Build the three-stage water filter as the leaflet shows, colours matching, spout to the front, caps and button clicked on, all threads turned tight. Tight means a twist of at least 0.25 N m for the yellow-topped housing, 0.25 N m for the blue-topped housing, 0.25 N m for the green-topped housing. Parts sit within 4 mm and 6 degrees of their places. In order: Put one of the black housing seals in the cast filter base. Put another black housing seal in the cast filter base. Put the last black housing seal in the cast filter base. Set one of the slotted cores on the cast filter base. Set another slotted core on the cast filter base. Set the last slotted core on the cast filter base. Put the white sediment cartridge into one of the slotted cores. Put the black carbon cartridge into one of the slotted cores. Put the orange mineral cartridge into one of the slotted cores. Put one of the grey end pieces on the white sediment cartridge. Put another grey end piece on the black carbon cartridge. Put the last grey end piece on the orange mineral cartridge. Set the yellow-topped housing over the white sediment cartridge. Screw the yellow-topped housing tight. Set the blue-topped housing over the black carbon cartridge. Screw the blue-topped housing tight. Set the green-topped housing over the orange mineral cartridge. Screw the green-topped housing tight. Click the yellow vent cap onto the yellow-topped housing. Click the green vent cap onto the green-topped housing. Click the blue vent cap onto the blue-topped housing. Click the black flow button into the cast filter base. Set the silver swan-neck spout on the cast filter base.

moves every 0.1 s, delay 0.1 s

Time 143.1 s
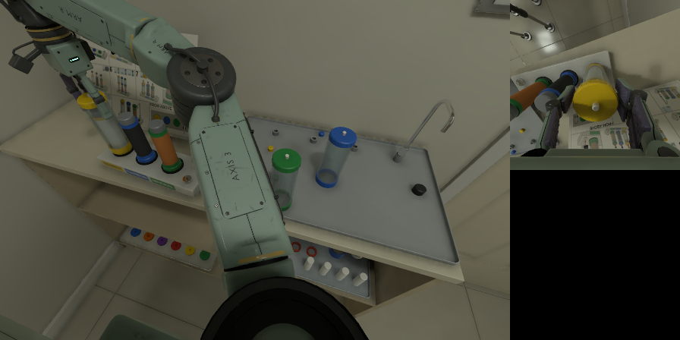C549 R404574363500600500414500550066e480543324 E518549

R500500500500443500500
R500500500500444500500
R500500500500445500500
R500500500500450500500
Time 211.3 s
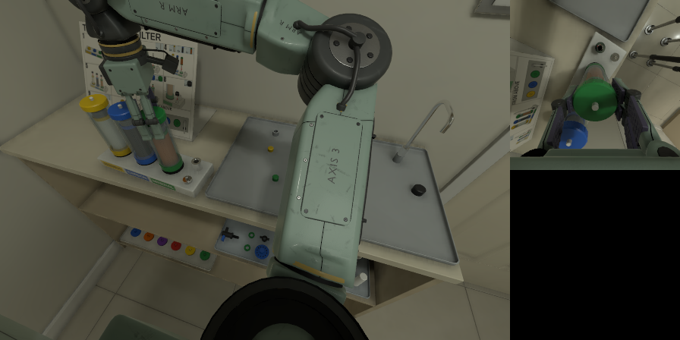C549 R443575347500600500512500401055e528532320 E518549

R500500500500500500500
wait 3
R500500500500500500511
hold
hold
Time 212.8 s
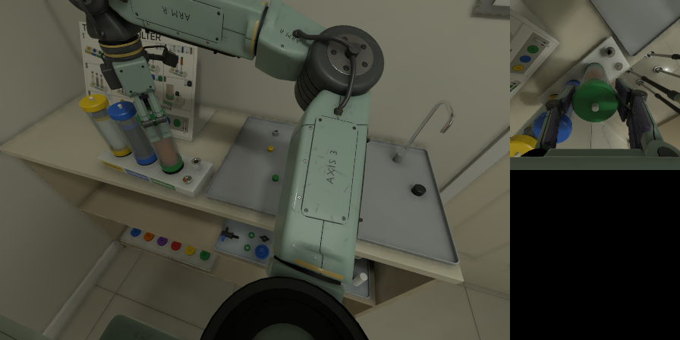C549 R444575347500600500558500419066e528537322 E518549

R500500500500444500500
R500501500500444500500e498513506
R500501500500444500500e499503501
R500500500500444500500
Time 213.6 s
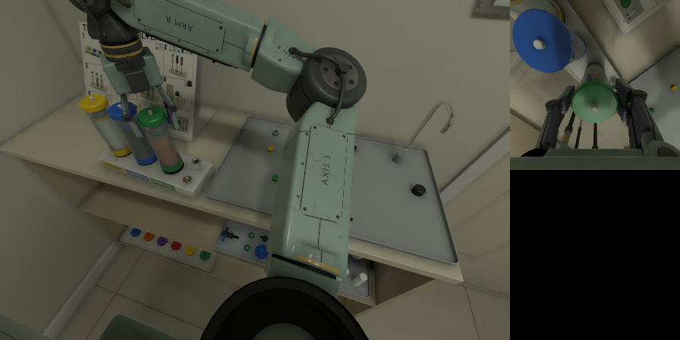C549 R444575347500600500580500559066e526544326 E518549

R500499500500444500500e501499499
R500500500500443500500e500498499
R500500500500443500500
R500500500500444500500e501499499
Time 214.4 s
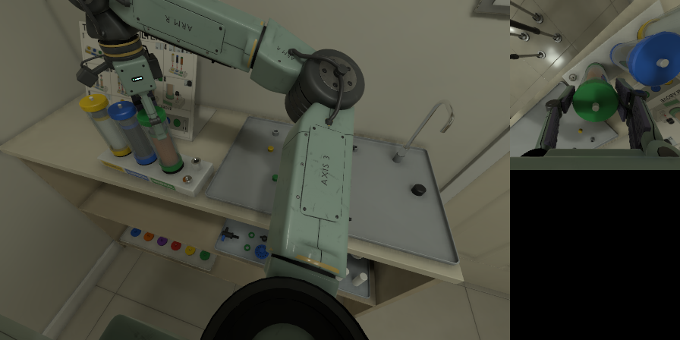C549 R444575347500600500438500579066e526544326 E518549

R500500500500444500500e500500500
R500500500500443500500
R500500500500444500500e500498499
R500500500500443500500
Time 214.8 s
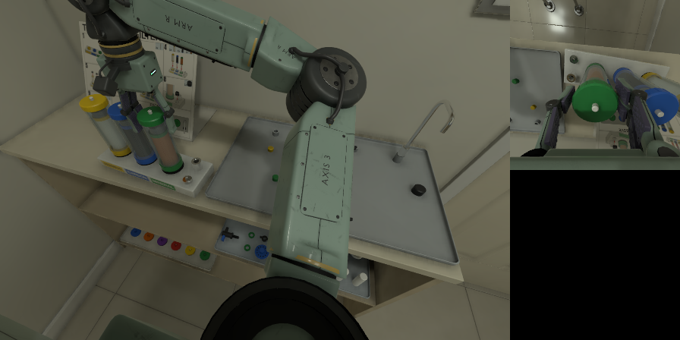C549 R444575347500600500401500512066e526544326 E518549

R500499500500445500500e501496498
R500500500500445500500e500499500
R500500501500451500500
R500500500500459500500
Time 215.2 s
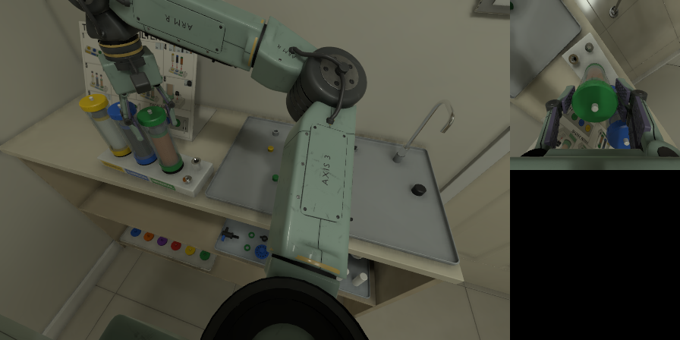C549 R444575347500600500422500437066e526544326 E518549

R500501500500474500500
hold
hold
R500499500500500500481
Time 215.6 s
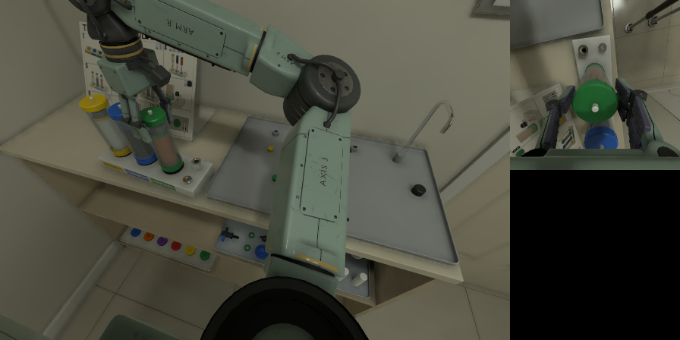C549 R444575347500600500453500412066e526547327 E518549

hold
R500500500
hold
hold
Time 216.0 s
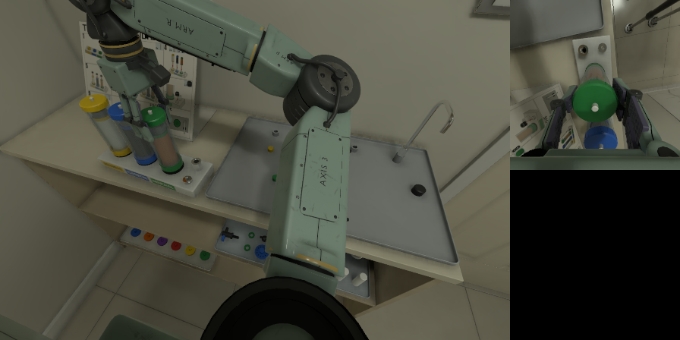C549 R444575347500600500453500412056e526547327 E518549

hold
hold
hold
R500501500500512500500
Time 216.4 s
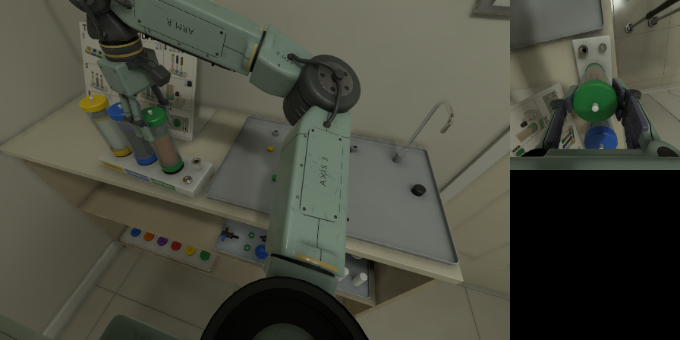C549 R444575347500600500453500412055e526547327 E518549

R500501500500525500500
R500501500500537500500
R500501500500545500500
R500501500500551500500
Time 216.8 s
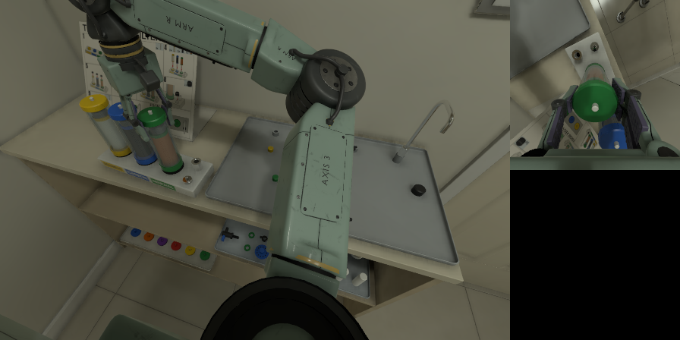C549 R444575347500600500423500436055e526544326 E518549

R500501500500554500500e503480490
R500501500500556500500
R500501500500556500500
R500501500500556500500e500495498
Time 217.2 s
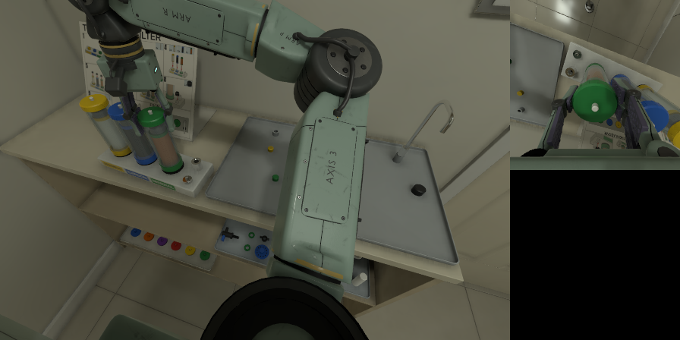C549 R444575347500600500400500508055e528537323 E518549

R500501500500555500500e500500500
R500501500500556500500e499504502
R500501500500555500500
R500501500500556500500e500501501
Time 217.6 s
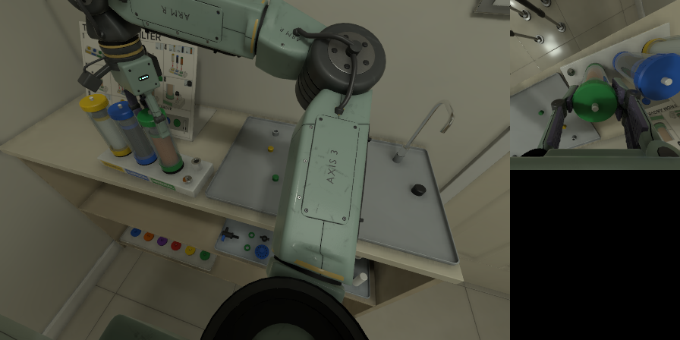C549 R444575347500600500434500575055e528535322 E518549

R500501500500556500500
R501501500500556500500e500503502
R501501500500556500500e500500500
R501501500500555500500e500505502
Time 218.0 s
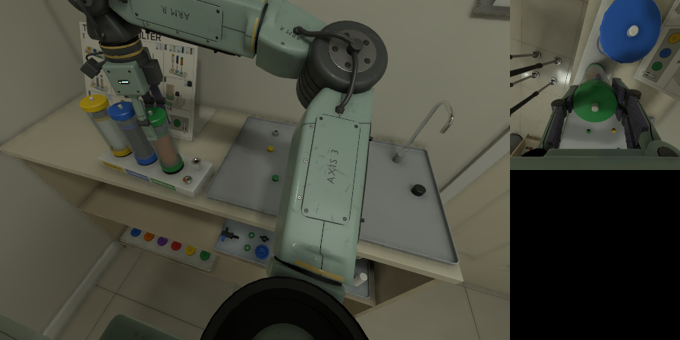C549 R444575347500600500497500600055e528535321 E518549

R500501500500556500500e500499499
R500501500500555500500e500502501
R501501500500556500500e501498499
R501501500500556500500e501503502
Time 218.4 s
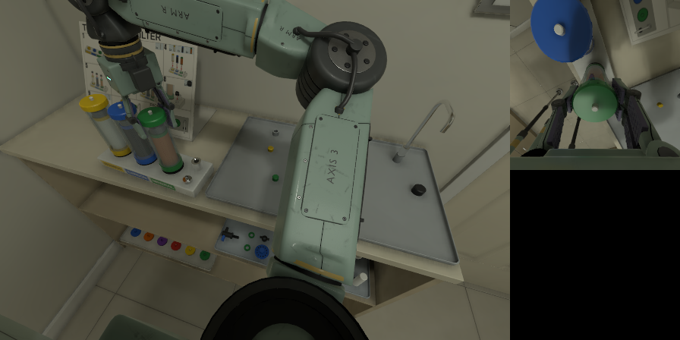C549 R444575347500600500575500566055e528535321 E518549

R501501499500557500500e501499499
R500501499500556500500e500503501
R500501499500556500500e501499499
R500501499500556500500e501503502
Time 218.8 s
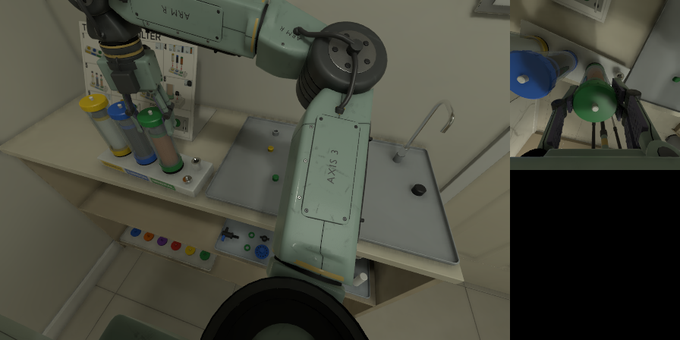C549 R444575347500600500600500493055e528535321 E518549

R500501499500555500500e501498499
R500501499500555500500e500502501
R500501499500554500500e501499499
R500501499500547500500
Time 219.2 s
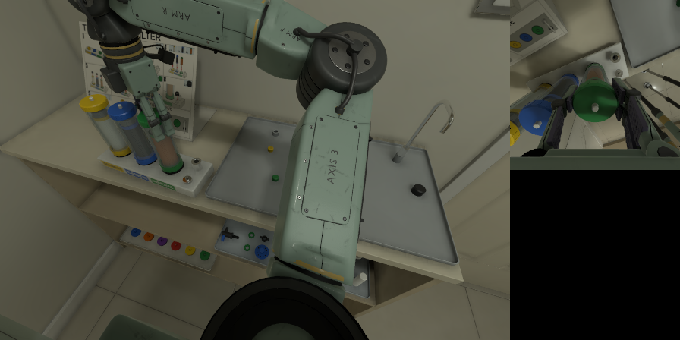C549 R444575347500600500565500424055e528535321 E518549

R500501499500538500500
R500501499500527500500
R500501499500519500500
R500501499500510500500
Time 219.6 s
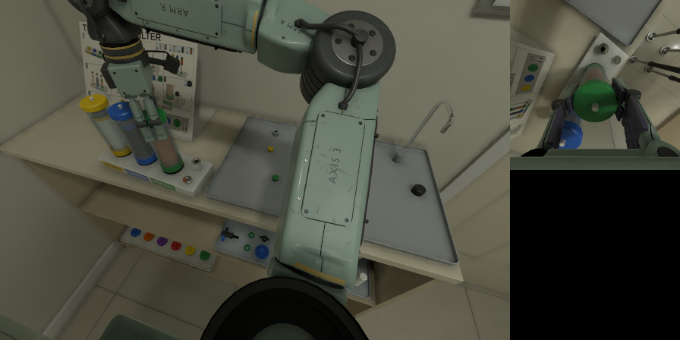C549 R444576347500600500521500402055e528531319 E518549

hold
hold
R500500500500500500500
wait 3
R500500500500500500511
